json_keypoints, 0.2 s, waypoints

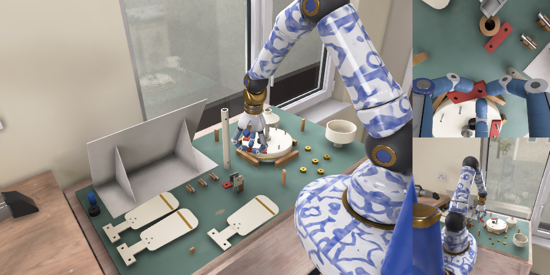R 490 20 129, 4 8 -100, 99 10 5, 23, tips 0 -21 133, 13 8 130, -18 11 133. Base. Camera -172 625 733, 72 -47 -52, -58 -81 -8
{"arm": {"points": [485.1, 10.8, 248.9, 468.6, 17.8, 128.3, 510.9, 21.9, 130.3], "thumb": [0.0, -21.0, 132.7], "index": [13.2, 7.6, 129.5], "middle": [-18.4, 11.1, 132.7]}, "base": [0.0, 0.0, 0.000]}

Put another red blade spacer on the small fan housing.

{"arm": {"points": [491.9, -37.9, 245.7, 482.9, -29.9, 125.5, 510.7, -28.3, 126.7], "thumb": [0.0, -15.5, 129.4], "index": [12.2, 7.1, 129.4], "middle": [-12.4, 3.1, 127.7]}}
